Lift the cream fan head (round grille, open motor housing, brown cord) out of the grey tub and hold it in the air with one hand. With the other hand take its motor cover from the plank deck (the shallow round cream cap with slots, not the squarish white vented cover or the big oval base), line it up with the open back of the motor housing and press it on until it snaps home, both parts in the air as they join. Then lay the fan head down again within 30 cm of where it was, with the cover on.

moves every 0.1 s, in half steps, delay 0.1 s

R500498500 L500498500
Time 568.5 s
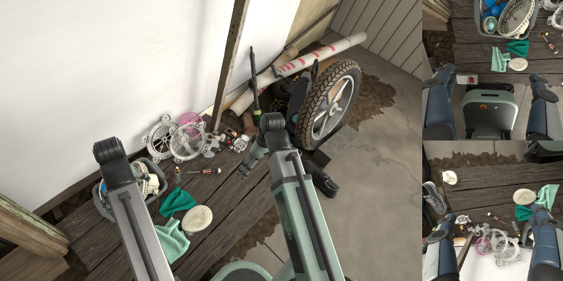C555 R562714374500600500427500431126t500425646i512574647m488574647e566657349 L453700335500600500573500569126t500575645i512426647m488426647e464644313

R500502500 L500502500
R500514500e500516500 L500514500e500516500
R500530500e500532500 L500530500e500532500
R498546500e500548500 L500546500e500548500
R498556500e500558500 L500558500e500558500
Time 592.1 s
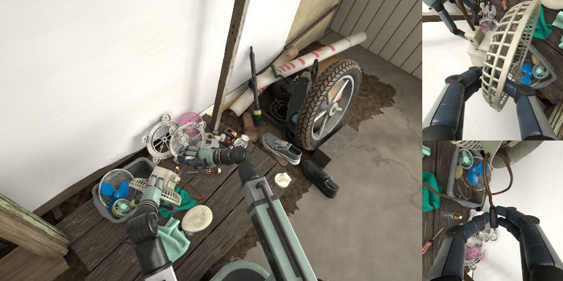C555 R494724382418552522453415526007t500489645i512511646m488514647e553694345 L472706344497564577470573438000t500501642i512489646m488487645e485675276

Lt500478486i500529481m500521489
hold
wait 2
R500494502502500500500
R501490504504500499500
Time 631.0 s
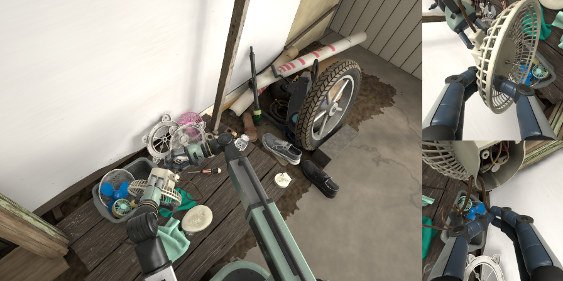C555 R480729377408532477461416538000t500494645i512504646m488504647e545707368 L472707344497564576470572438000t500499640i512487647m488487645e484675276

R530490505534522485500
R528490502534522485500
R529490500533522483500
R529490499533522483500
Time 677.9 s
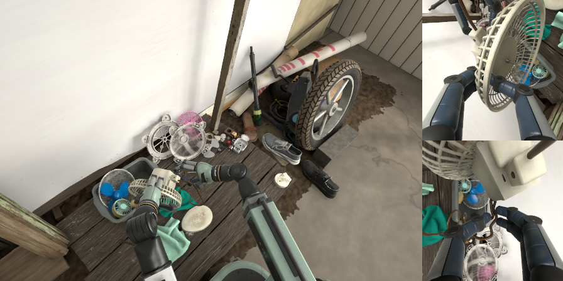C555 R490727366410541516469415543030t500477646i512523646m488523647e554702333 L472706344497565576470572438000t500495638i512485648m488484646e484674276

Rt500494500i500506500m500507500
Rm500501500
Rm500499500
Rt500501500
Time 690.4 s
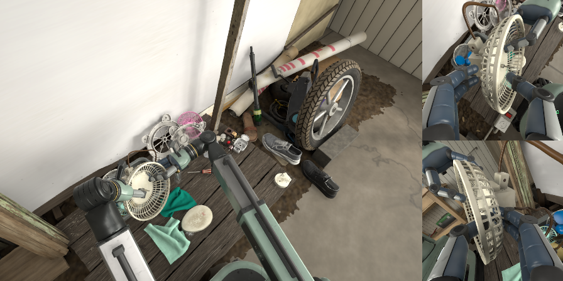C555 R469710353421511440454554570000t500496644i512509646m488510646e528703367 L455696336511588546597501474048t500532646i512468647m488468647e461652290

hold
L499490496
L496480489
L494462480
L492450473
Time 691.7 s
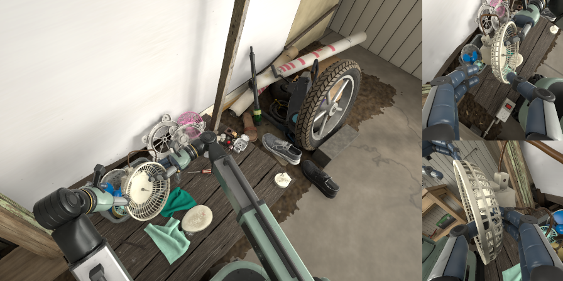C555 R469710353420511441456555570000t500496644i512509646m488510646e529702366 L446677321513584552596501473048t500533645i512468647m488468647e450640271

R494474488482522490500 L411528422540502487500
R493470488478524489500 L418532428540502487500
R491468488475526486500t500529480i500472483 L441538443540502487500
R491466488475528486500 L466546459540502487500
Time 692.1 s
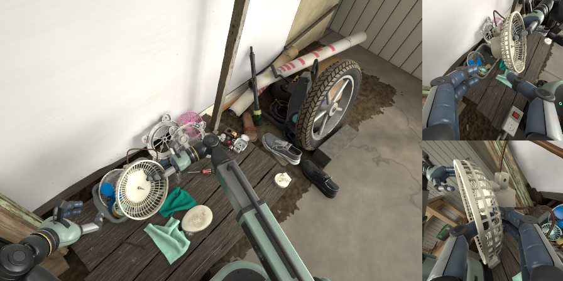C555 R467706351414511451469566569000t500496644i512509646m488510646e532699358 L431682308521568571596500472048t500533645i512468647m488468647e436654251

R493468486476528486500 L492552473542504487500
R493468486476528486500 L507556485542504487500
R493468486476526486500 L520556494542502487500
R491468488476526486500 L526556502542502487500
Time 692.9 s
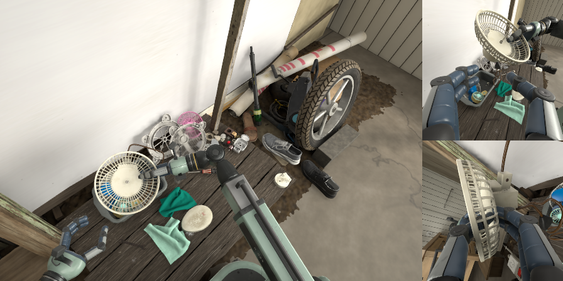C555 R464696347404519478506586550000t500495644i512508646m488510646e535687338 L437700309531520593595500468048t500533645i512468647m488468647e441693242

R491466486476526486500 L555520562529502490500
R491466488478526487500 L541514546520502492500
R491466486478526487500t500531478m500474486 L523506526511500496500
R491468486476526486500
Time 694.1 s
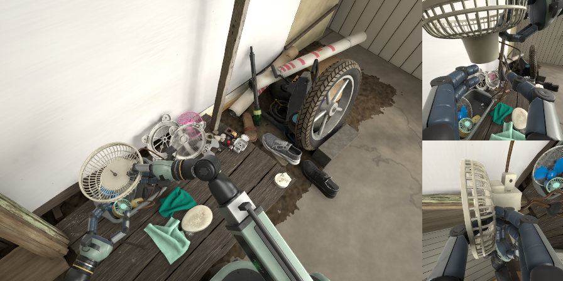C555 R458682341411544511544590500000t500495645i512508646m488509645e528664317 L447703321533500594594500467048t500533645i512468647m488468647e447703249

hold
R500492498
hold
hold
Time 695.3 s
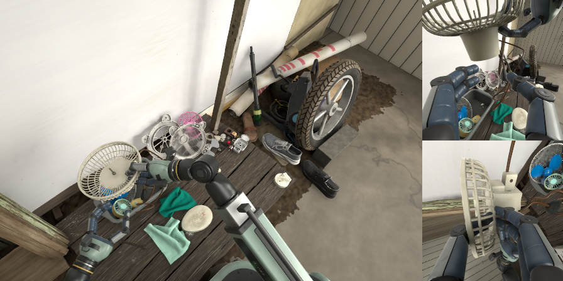C555 R458680341412546513546589495000t500495645i512508646m488508646e527663316 L447703321533500594594500467048t500533645i512468647m488468647e447703249

hold
hold
hold
L503502503505498497500t500495500i500506500m500505500
L508504508508496492500
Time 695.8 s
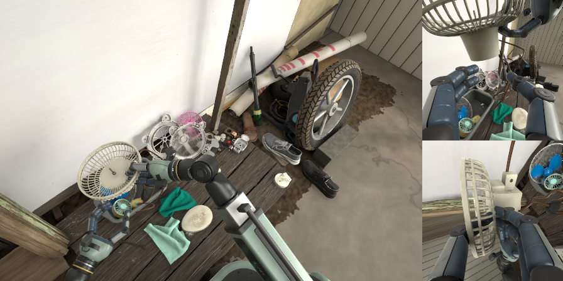C555 R458680341412546513546589495000t500495645i512508646m488508646e527663316 L447703321533500594594500467048t500533645i512468647m488468647e447703249

L515510514516494485500t500495500m500505500
L522514519521492478500t500491498i500507498m500507498
L525518524524490475500t500499500i500501500m500501500
L527520527527488471500
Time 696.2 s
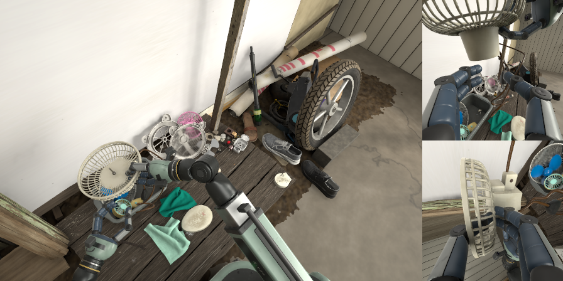C555 R458680341412546513546589495000t500495645i512508646m488508646e527663316 L449705324529487595595493470032t500525645i512476646m488475646e453712251

L528518529529488472500t500503501
L530514530529488472500
L532506532527488471500
L534502532528488469500
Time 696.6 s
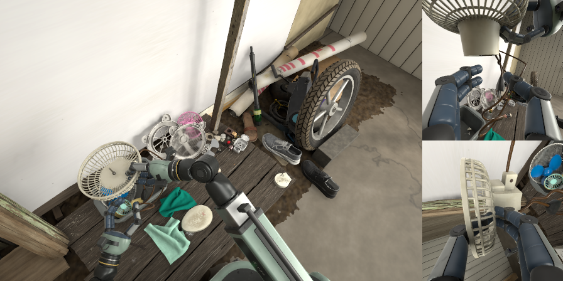C555 R458680341412546513546589495000t500495645i512508646m488508646e527663316 L454708329518467593595481475036t500527645i512474647m488474647e462723257

L534498532527488471500
L532498532525488473500
L525498524521490480500
L519498517514494485500
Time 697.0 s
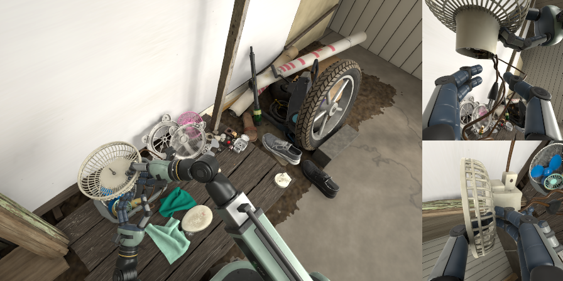C555 R458680341412546513546589495000t500495645i512508646m488508646e527663316 L460708335504450587592469478036t500527646i512474647m488474647e473730264

L510498509508496492500
Rt500532477i500471481m500478489
hold
L500498500
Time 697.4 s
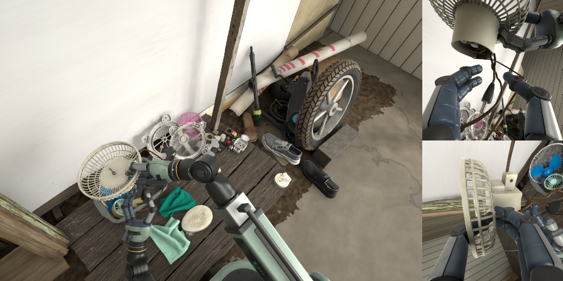C555 R458680341412546513546589495000t500495645i512508646m488509646e527663316 L461708336499446584591465478036t500527646i512474647m488474647e475732266

hold
Lt500495500i500505500m500505500
L499494504
L500492508498502500500t500499500i500501500m500501500
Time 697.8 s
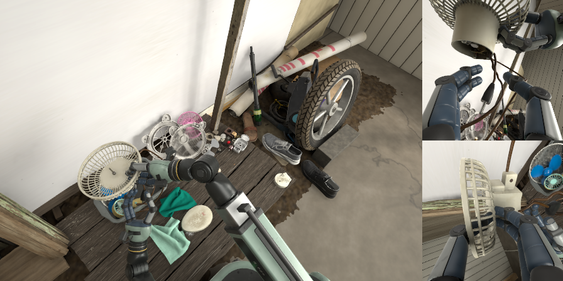C555 R458680341412546513546589495000t500495645i512508646m488509646e527663316 L461708336499446584591465478032t500525646i512476647m488476647e475732266

L501488515498502501500t500491497i500507498m500507498
L500484518496502501500t500499500i500501500m500501500
L501484523t500493498i500506498m500506499
L501482523496502501500t500503502i500498501m500499501
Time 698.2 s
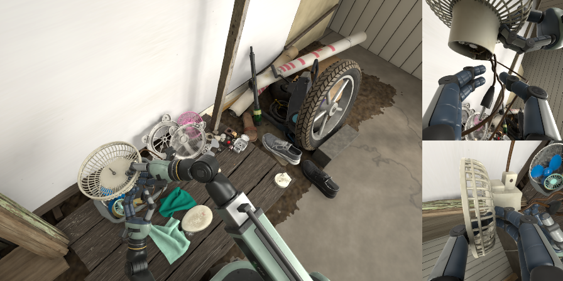C555 R458680341412546513546589495000t500495645i512508646m488509646e527663316 L461706339500447585591465478022t500520644i512481646m488480646e474729268

L501482523496502501500t500503501
L499482522496502501500i500497501
L500486518
L499488514498500501500
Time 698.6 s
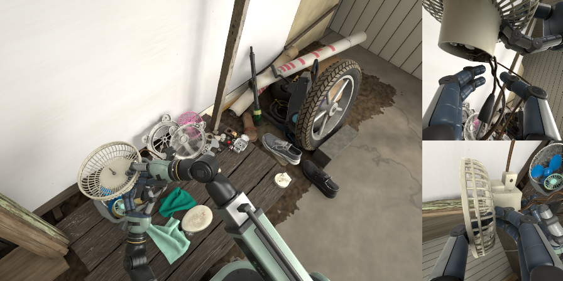C555 R458680341412546513546589495000t500495645i512508646m488509646e527663316 L461703343502449586591465478025t500522645i512479647m488480647e474726271

hold
hold
hold
Rm500479490 Lt500495500i500505500m500505500
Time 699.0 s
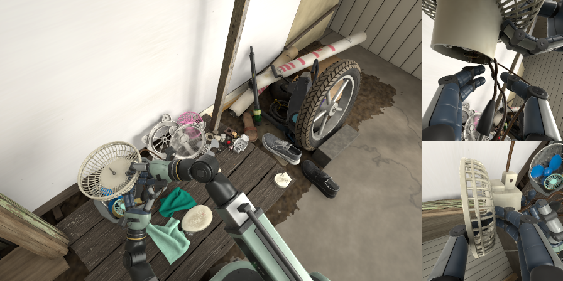C555 R458680341412546513546589495000t500495645i512508646m488509646e527663316 L461702345502450587591465478026t500522645i512479647m488480647e473726272

hold
Lt500495500i500505500m500505500
Lt500496499i500503499m500503499
Lt500486494i500511496m500511496
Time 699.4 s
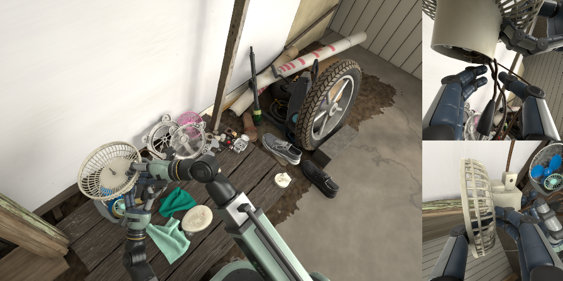C555 R458680341412546513546589495000t500495645i512508646m488509646e527663316 L461702345502450587591465478016t500517645i512484647m488484647e473726272

Lt500495499i500504499m500504499
Lt500490496i500508497m500508497
Lt500506503i500496502m500495502
Lt500507503i500495502
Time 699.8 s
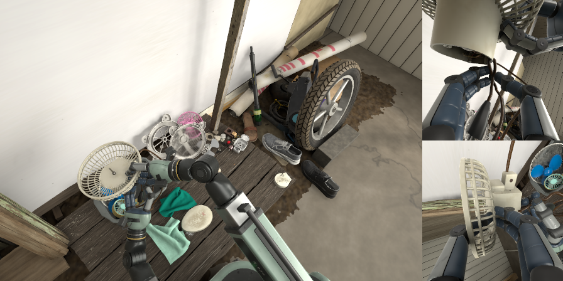C555 R458680341412546513545589495000t500495645i512508646m488509646e527663316 L461702344502450587591465478002t500509643i512490645m488490645e473726272

L498498501501500506500t500508503i500494502m500493502
L496500501501500513500t500503501i500497501m500497501
L491500502503500521500t500500499i500499500m500500501
L489502502504500528500t500499500i500501500m500501500
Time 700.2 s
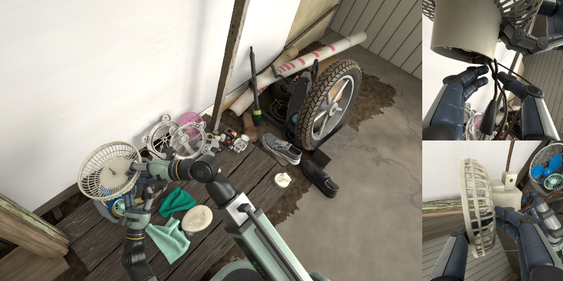C555 R458680341412546513546589495000t500495645i512508646m488509646e527663316 L461702345504450586593470478015t500517646i512485647m488484647e471726272

L487502501505500532500t500499500
L487502501504498534500
L485500501504498534500t500499500
L487500501503500531500
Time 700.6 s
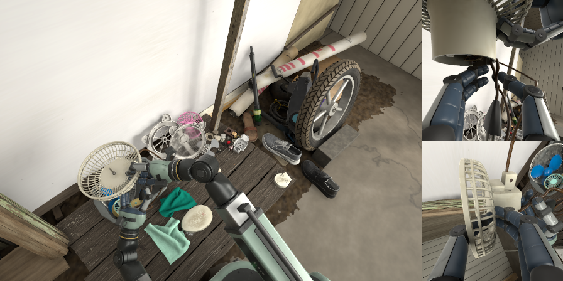C555 R458680341412546513546589495000t500495645i512508646m488509646e527663316 L459703345513449585597489478014t500516646i512486647m488485647e464727274

L488498499502500527500
L492498500501500521500t500498499
hold
R502496499500500500500t500532476i500471480m500480491
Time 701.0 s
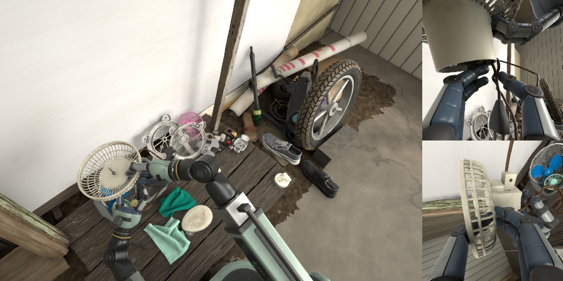C555 R458680341412546513545589495000t500495645i512508646m488509646e527663316 L457703345521451584597505478013t500516646i512486647m488485647e459726275

L500500500500500502500
hold
hold
L498498500
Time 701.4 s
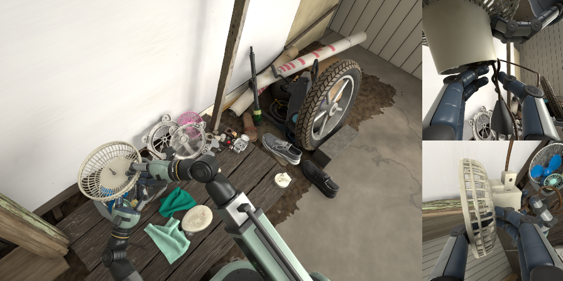C555 R458681341412546513546589495000t500495645i512508645m488509646e527663316 L457703345522451584597506478013t500516645i512486647m488485647e459726275

hold
hold
Lt500498500
hold
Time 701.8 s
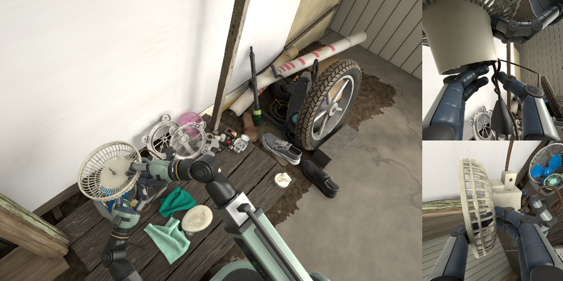C555 R458681341412546513546589495000t500495645i512508645m488509646e527663316 L457703345522451585597506478013t500516645i512486647m488485647e459726275

hold
Lt500498499
hold
hold
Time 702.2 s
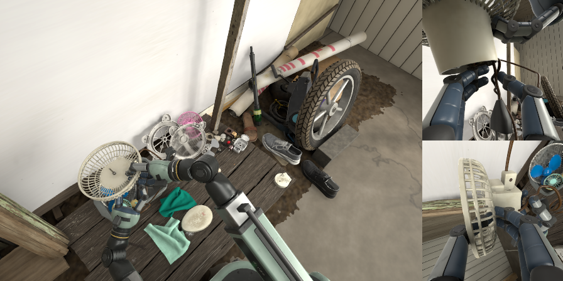C555 R458681341412546513546589495000t500495645i512508645m488509646e527663316 L457703345522451585597506478012t500515646i512486647m488485647e459726275

hold
hold
hold
hold
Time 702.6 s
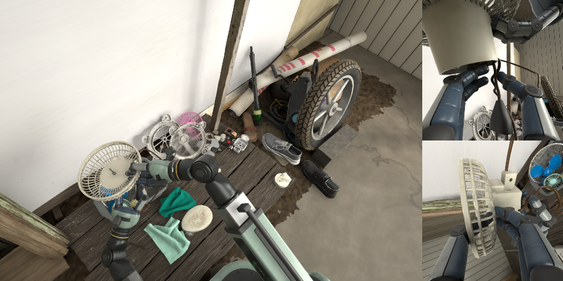C555 R458681341412546513546589495000t500495645i512508645m488509646e527663316 L457703345522451585597506478012t500515645i512486647m488485647e459726275

Lt500496500i500503500m500504500
Lt500495500i500505500m500505500
Lt500495500i500505500m500505500
Lt500494500i500505500m500505500
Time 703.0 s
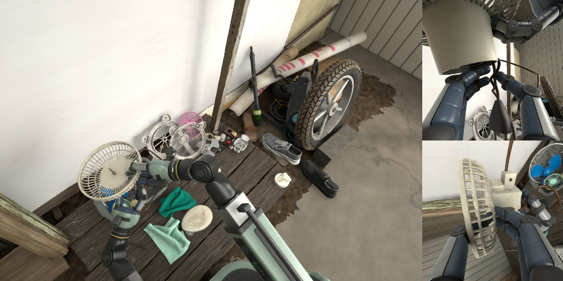C555 R458681341412546513546589495000t500495645i512508645m488509646e527663316 L457703345522451585597506478006t500513646i512490647m488489647e459726275

Lt500494500i500505500m500506500
Lt500498499i500505500m500506499
L500498500i500505500m500507499
Li500505500m500508499
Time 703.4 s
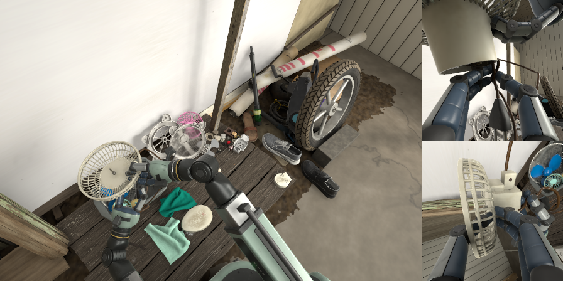C555 R458681341412546513546589495000t500495645i512508645m488509646e527663316 L457703345522451585597506478002t500513647i512495647m488492648e459726275

Li500505500
Lt500486494i500508496m500510495
Lt500472485i500518490m500519489
Lt500461475i500526483m500528482
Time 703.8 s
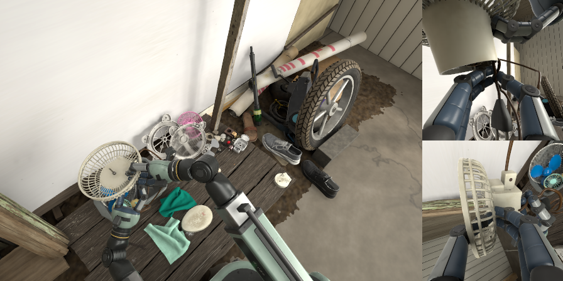C555 R458681341412546513546589495000t500495645i512508645m488509646e527663316 L457703345522451585597506478000t500511646i512498646m488497646e459726275

Rm500481492 Lt500463475i500526483
Lt500467476
Lt500469478
hold
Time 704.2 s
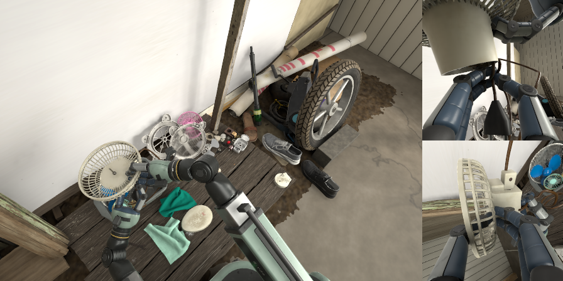C555 R458681341412546513546589495000t500495645i512508645m488509646e527663316 L457703345522451585597506478000t500506644i512499645m488500645e459726275

hold
hold
hold
L500498498495500497500
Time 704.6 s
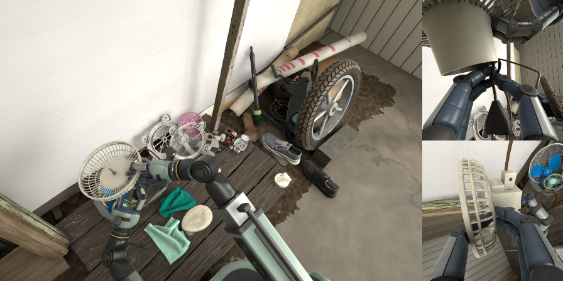C555 R458681341412546513546589495000t500495645i512508645m488509646e527663316 L457703345522451585597506478000t500506644i512499645m488500645e459726275

L503500497489500493500
L504500493480502487500
L505500489475502484500
L505500487471502483500
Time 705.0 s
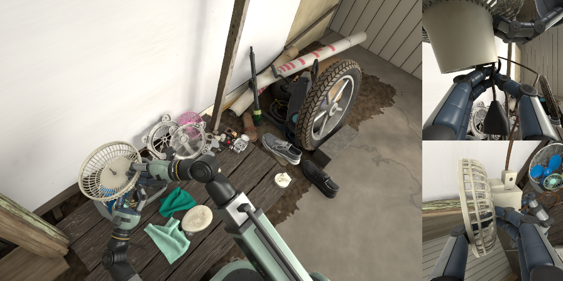C555 R458681341412546513546589495000t500496645i512508645m488509646e527663316 L457703344520459589597498478000t500506644i512499645m488500645e461723271

L507502487471504483500
L507504489471504485500
L505504489474504488500
Ri500469479m500479490 L505502489478504489500
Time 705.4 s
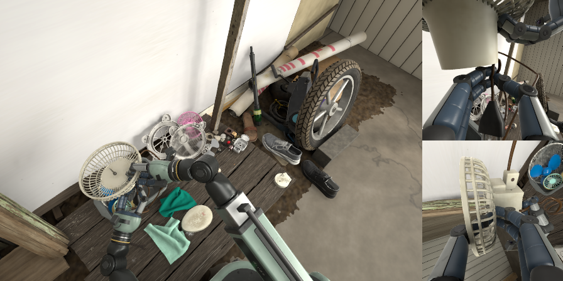C555 R458681341412547513546589495000t500496644i512510646m488510647e527663316 L458704342518473595596484477000t500506644i512499645m488500645e463716266

L502502490483504492500
hold
hold
hold
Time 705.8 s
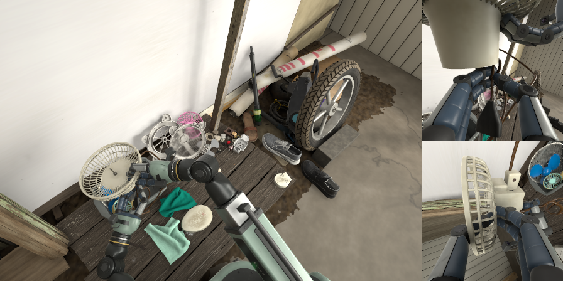C555 R458681341412547513546588495000t500497644i512510646m488510647e527663316 L459705341519480596595479477000t500506644i512499645m488500645e463713264

L502502499500500500500
hold
hold
Rt500529478i500467478m500477490
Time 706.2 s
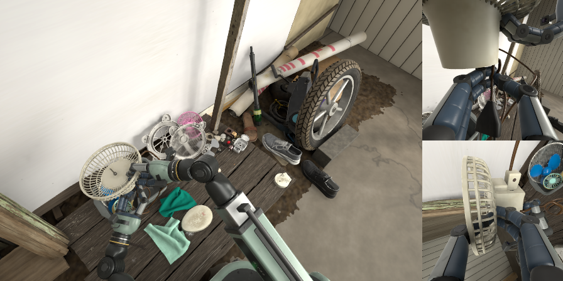C555 R458681341412547513546588495000t500497644i512511646m488511647e527663316 L459705341519480596595479477000t500506644i512499645m488500645e464713264

hold
hold
hold
hold
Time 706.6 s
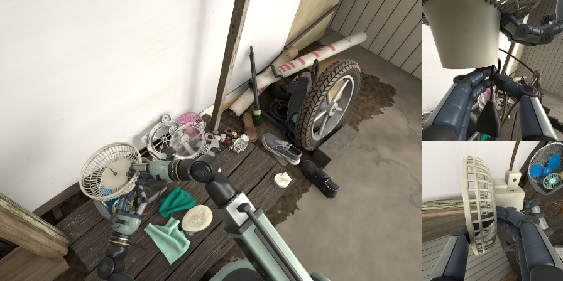C555 R458681341412547513546588495000t500497644i512511646m488511647e527663316 L459705341519480596595479477000t500506644i512499645m488500645e464713264

hold
hold
hold
L502504500
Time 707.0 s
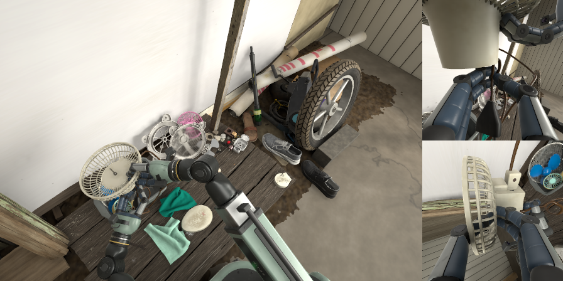C555 R458681341412547513546588495000t500497644i512511646m488511647e527663316 L459705341519480596595479477000t500506644i512499645m488500645e464713264

L502506499
L504510499
Rt500528479m500476489 L504512499
L504514499
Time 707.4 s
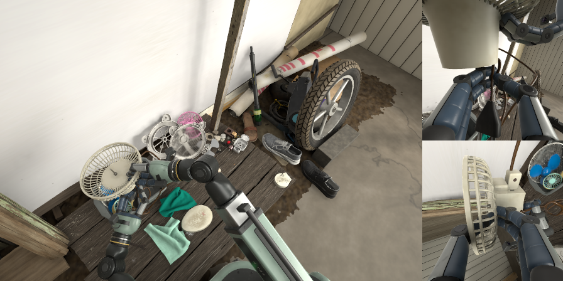C555 R458681341413547513546588495000t500498644i512511646m488512647e527663316 L459705341519480596595479477000t500506644i512499645m488500645e464714264

Rt500529478i500472485m500471483 L504514499
R500488500
hold
hold
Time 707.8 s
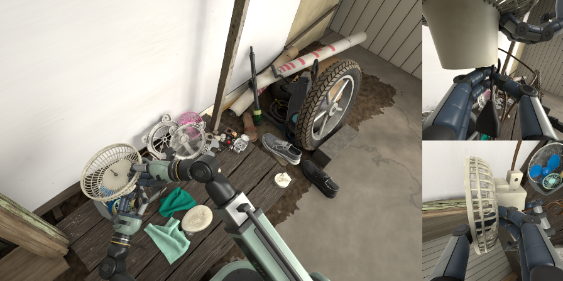C555 R458681341413547513547588495000t500501643i512514647m488514648e527663317 L459706341519480596595479477000t500506644i512499645m488500645e464715264

hold
L502510499
L504512499
L506512499
L507514497
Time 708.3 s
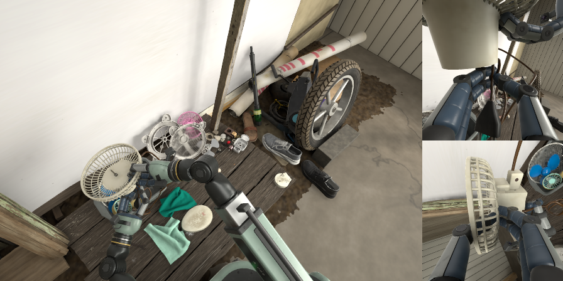C555 R458682341413547513547588495000t500501643i512515647m488515648e527663317 L460707341519480596595479477000t500506644i512499645m488500645e464715264

L509516498
L509516498
L509516498
Rt500523481i500466483m500465482 L507516497
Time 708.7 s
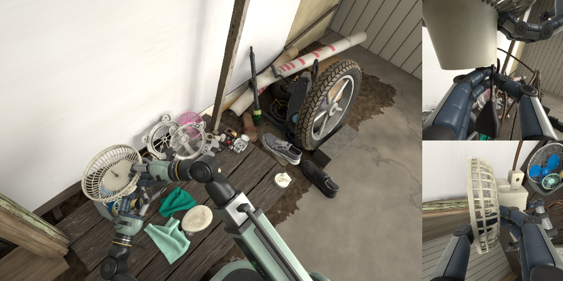C555 R458682341413547513547588495000t500503642i512516648m488517648e527663317 L460707341519480596595479477000t500506644i512499645m488500645e465716264

hold
hold
hold
hold
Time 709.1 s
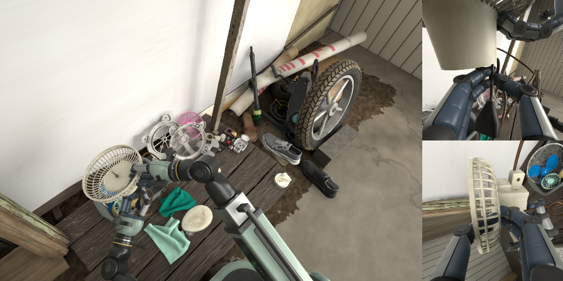C555 R458682341413548513547588495000t500504641i512517648m488517648e527663317 L461708341519480596595478477000t500506644i512499645m488500645e465716264

L506514499
L506516499
L508518500
L509518498
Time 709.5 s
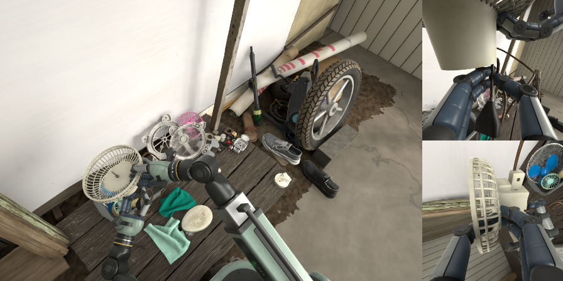C555 R458682341413548513548588495000t500504641i512518648m488518649e527663317 L461708341519480596595478477000t500506644i512499645m488500645e466716264

L509520498
L509520498
L509522498
L509522498
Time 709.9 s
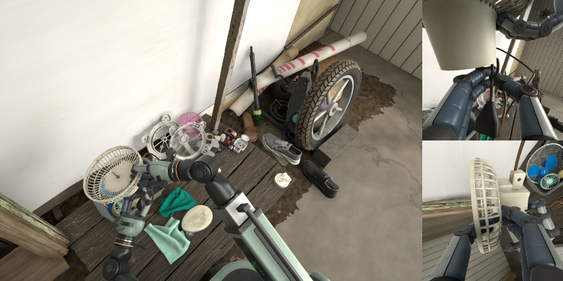C555 R458683341413548513548588495000t500506640i512520649m488519649e527664317 L461709341518479596595478477000t500506644i512499645m488500645e466717264

hold
hold
hold
Rt500518485i500461481
